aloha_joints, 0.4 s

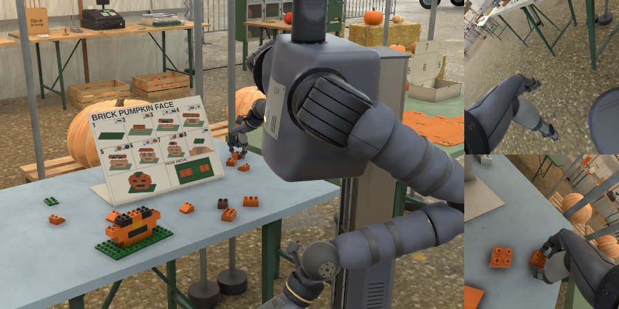R joints -35 44 74 42 70 -49 -42, 33 -845 818, 0 0 -100, 59 -80 0, 20, tips 15 22 124, 15 71 125, 6 43 74, -10 40 66, -21 39 60. L joints -60 6 6 136 6 -43 6, 186 249 795, -6 -2 -100, -100 -6 6, 96, tips 15 12 123, 21 -106 124, 4 -106 125, -13 -107 122, -28 -104 102. Torso joints 769. Base. Camera 416 1112 1523, -17 -93 -34, -98 18 0
[-1.047, 0.102, 0.098, 2.378, 0.101, -0.752, 0.097, 1.00, 0.015, 0.012, 0.123, 0.021, -0.106, 0.124, 0.004, -0.106, 0.125, -0.013, -0.107, 0.122, -0.028, -0.104, 0.102, -0.617, 0.761, 1.298, 0.735, 1.227, -0.861, -0.731, 0.21, 0.015, 0.022, 0.124, 0.015, 0.071, 0.125, 0.006, 0.043, 0.074, -0.010, 0.040, 0.066, -0.021, 0.039, 0.060, 0.769, 0.000, 0.000, 0.000]

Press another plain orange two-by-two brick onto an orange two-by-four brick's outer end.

[-1.047, 0.102, 0.098, 2.378, 0.100, -0.752, 0.097, 1.00, 0.015, 0.012, 0.123, 0.021, -0.106, 0.124, 0.004, -0.106, 0.125, -0.013, -0.107, 0.122, -0.028, -0.104, 0.102, -0.617, 0.761, 1.299, 0.733, 1.228, -0.860, -0.733, 0.00, 0.016, 0.036, 0.122, 0.017, 0.055, 0.123, 0.006, 0.043, 0.073, -0.010, 0.040, 0.065, -0.021, 0.039, 0.059, 0.769, 0.000, 0.000, 0.000]
